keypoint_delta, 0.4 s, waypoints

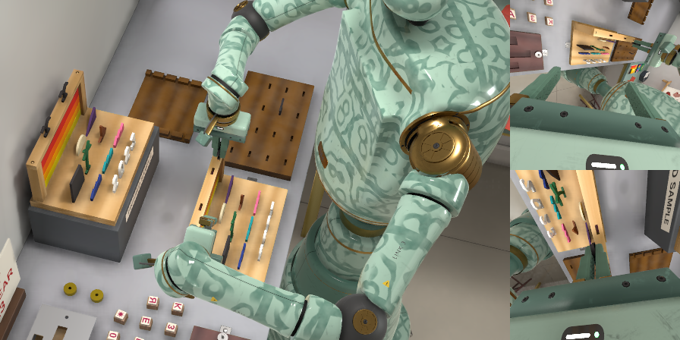R 51 1451 1147, 1 100 1, -97 0 22, 5. L 22 1324 809, 15 77 63, 19 -64 74, 110. Base. Camera 1628, 7 80 60, 100 -9 0

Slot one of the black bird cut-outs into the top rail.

R488517483495499500504499498 L500500500500500500500500500 B500500500
